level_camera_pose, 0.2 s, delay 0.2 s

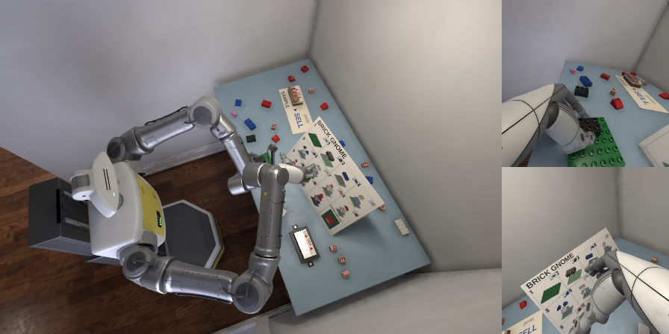R 129 894 419, 21 66 73, 89 18 -42, 104, tips 9 -10 133, 25 112 135, 7 113 135, -11 113 131. L -18 1163 552, 64 68 36, 49 0 -87, 13, tips 15 -30 134, 17 -71 136, 7 -49 68, -11 -47 60. Base. Camera 1959, -5 91 41, 100 5 0
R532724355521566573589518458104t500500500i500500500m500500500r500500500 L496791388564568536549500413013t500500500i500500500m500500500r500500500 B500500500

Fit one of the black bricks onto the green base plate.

R532724355521566572589518458104 L495794388563569535549500413000t504465486i505535484m500499500
